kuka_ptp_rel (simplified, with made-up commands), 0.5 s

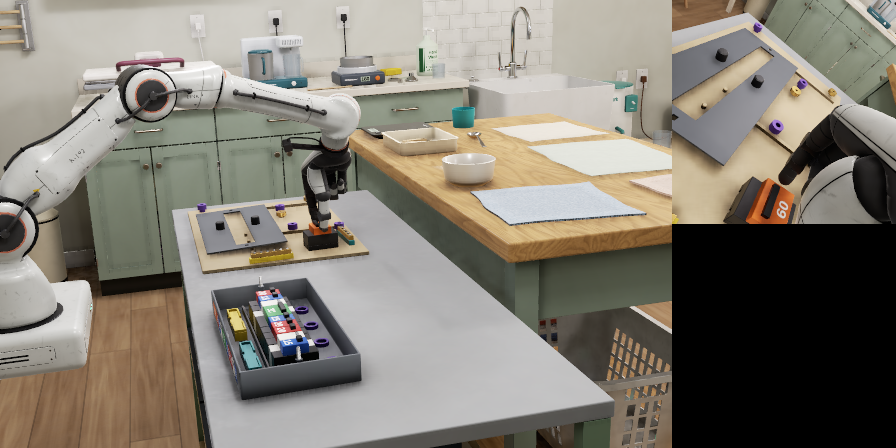R joints -13 48 60 15 83 -117, 705 291 76, 0 0 -100, -5 100 0, 31, tips 21 31 177, 22 103 178, 9 62 105, -14 57 93, -30 55 84. Torso joints 405. Base. Camera 338 -1584 605, 20 94 -27, 97 -23 -5

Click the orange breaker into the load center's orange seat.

PTP_REL {A1 -0.02, A2 0.37, A3 0.41, A4 0.48, A5 -0.78, A6 -0.23}
GRIP(32.9)
SET_thumb({thumb_x 0.0, thumb_y -6.3, thumb_z 1.0})
SET_index({index_x -0.9, index_y 5.6, index_z 1.0})
SET_middle({middle_x 0.0, middle_y 0.0, middle_z 3.1})
SET_ring({ring_x 0.0, ring_y -1.0, ring_z 4.0})
SET_little({little_x 0.0, little_y -1.0, little_z 2.0})
